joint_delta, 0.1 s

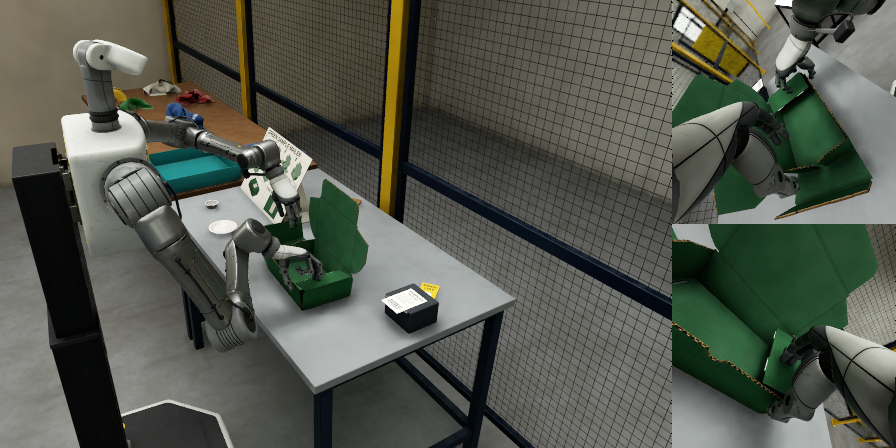R joints 22 16 -63 106 -24 -96 63, 527 -61 83, 18 -28 -95, 98 -3 19, 66, tips 12 11 134, 25 91 135, 7 96 136, -11 43 71. L joints 44 59 -56 119 68 -55 -17, 573 180 175, 14 10 -99, -21 98 7, 60, tips 12 -12 134, 25 -89 136, 7 -88 135, -11 -43 71. Torso joints 822. Base. Camera -28 -1387 1063, 39 79 -48, 90 -44 2

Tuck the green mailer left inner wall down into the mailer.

R500499502501504499498501t500500500i500500500m501499500r500500500 L500500500501500499501494t500496500i500501500m500502500r500500497 B500500500
